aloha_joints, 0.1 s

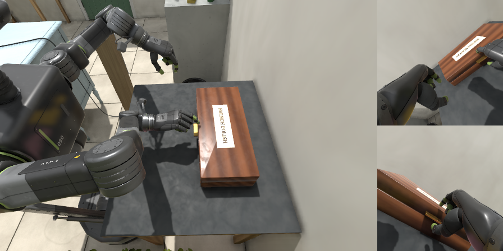R joints 109 -1 -122 113 -162 102 -53, 507 61 91, 72 1 -69, 69 0 72, 34, tips 15 14 124, 15 82 125, 6 43 74, -10 40 66, -21 39 59. L joints 103 72 -69 134 71 -83 57, 428 252 204, 17 -1 -99, -98 8 -17, 25, tips 15 -19 124, 15 -74 125, 6 -44 74, -10 -40 66, -22 -39 59. Torso joints 231. Base. Camera 518 -359 670, -2 59 -81, 100 -1 -4
[1.799, 1.251, -1.212, 2.332, 1.242, -1.445, 0.993, 0.26, 0.015, -0.019, 0.124, 0.015, -0.074, 0.125, 0.006, -0.044, 0.074, -0.010, -0.040, 0.066, -0.022, -0.039, 0.059, 1.899, -0.019, -2.122, 1.968, -2.836, 1.781, -0.918, 0.35, 0.015, 0.014, 0.124, 0.015, 0.082, 0.125, 0.006, 0.043, 0.074, -0.010, 0.040, 0.066, -0.021, 0.039, 0.059, 0.231, 0.000, 0.000, 0.000]

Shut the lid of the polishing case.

[1.799, 1.251, -1.212, 2.332, 1.242, -1.445, 0.993, 0.26, 0.015, -0.019, 0.124, 0.015, -0.074, 0.125, 0.006, -0.044, 0.075, -0.010, -0.040, 0.066, -0.021, -0.039, 0.059, 1.957, -0.026, -2.037, 2.092, -2.752, 1.894, -0.933, 0.38, 0.015, 0.012, 0.124, 0.015, 0.082, 0.125, 0.006, 0.044, 0.075, -0.010, 0.040, 0.066, -0.021, 0.039, 0.059, 0.231, 0.000, 0.000, 0.000]
